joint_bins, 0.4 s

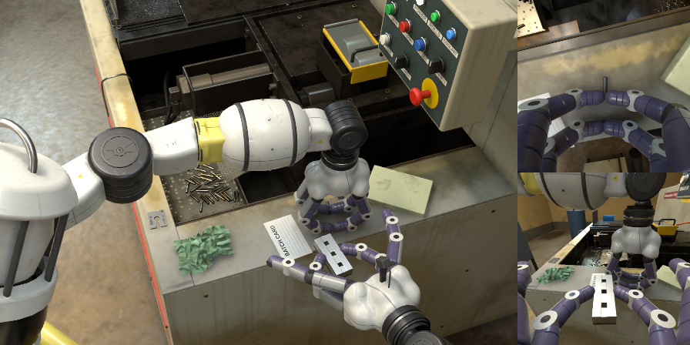R joints 91 67 -103 122 136 -5 37, 711 -166 966, 49 84 -23, 86 -50 0, 202, tips 29 -143 223, 29 133 227, -29 31 233, -29 -30 233. L joints 94 -11 -103 33 -77 86 -7, 881 -75 800, 0 0 -100, 64 -77 0, 0, tips 29 14 210, 29 -11 211, -29 -11 210, -29 11 210. Torso joints 523. Camera -37 -477 2101, 55 37 -75, 56 -83 0

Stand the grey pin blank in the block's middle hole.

128 128 128 128 128 128 128 255 128 128 128 128 128 128 128 128 128 128 128 128 130 128 129 127 129 130 128 0 128 128 128 128 128 128 128 128 128 128 128 128 128
